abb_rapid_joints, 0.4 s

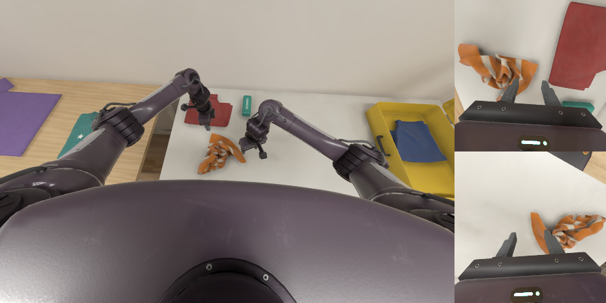R joints 42 26 -64 88 -84 -44 112, 432 -89 170, 6 1 -100, -44 90 -1, 58. L joints 56 18 -65 52 -74 -31 20, 568 125 169, 4 -5 -100, 100 -2 4, 48. Torso joints 937. Base. Head 3 66. Camera 117 3 844, 40 2 -91, 5 -100 0
T_ROB_R: MoveAbsJ [42.5,26.4,-64.5,87.6,-83.5,-43.6,111.5], vmax, fine, tool0;
T_ROB_R: g_MoveTo 58.1;
T_ROB_L: MoveAbsJ [56.3,17.9,-65.2,52.2,-74.5,-30.6,20.4], vmax, fine, tool0;
T_ROB_L: g_MoveTo 47.9;
Set_torso [936.9];
Set_base [0.0,0.0,0.0];
Set_head [3.0,65.9];

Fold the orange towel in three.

T_ROB_R: MoveAbsJ [47.7,22.7,-70.3,82.8,-83.7,-38.3,112.0], vmax, fine, tool0;
T_ROB_R: g_MoveTo 63.7;
T_ROB_L: MoveAbsJ [60.7,10.1,-69.0,39.6,-74.5,-28.9,9.9], vmax, fine, tool0;
Set_base [0.0,0.1,0.0];
